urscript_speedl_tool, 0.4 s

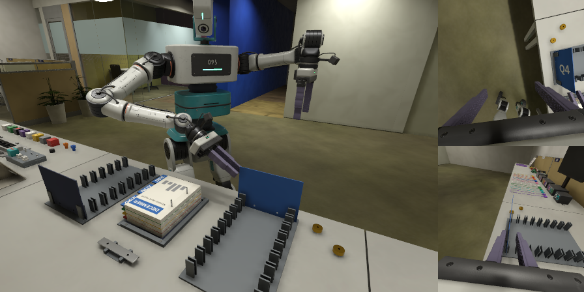R 64 375 697, 74 53 -41, -48 -1 -88, 27. L 326 211 877, 0 100 0, -53 0 -85, 128. Base. Camera 512, 0 38 93, 100 -1 0

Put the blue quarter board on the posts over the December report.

speedl(in_tool([-0.011, 0.000, 0.024, 0.00, 0.00, -0.01]), a=5) # right
rq_move(201) # right
speedl(in_tool([0.000, 0.000, 0.000, 0.00, 0.00, 0.00]), a=5) # left
rq_move(0) # left
set_base([0.000, 0.000, 0.000])
